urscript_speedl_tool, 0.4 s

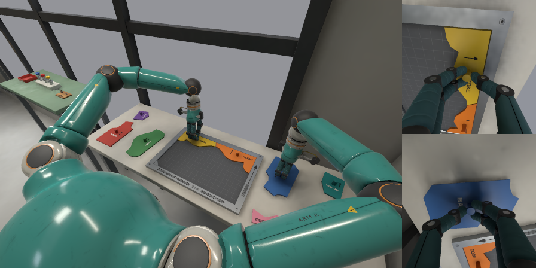R 301 567 425, -1 100 -3, -63 -3 -77, 6, tips 0 -12 145, 12 13 146, -12 10 145. L -33 566 636, 3 99 -12, 48 9 87, 4, tips 0 11 145, 12 -11 147, -12 -9 146. Base. Camera 597, -1 66 75, 100 2 0

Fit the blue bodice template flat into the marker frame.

speedl(in_tool([0.001, 0.002, -0.087, 0.00, 0.00, 0.00]), a=5) # right
rq_move(255) # right
set_thumb([0.000, 0.009, -0.004]) # right
set_index([0.000, -0.007, -0.004]) # right
set_middle([0.000, -0.008, -0.002]) # right
speedl(in_tool([0.000, 0.000, 0.000, 0.00, 0.00, 0.00]), a=5) # left
rq_move(253) # left
set_thumb([0.000, 0.003, 0.000]) # left
set_index([0.000, -0.005, 0.000]) # left
set_middle([0.000, -0.004, 0.001]) # left
set_base([0.000, 0.000, 0.000])
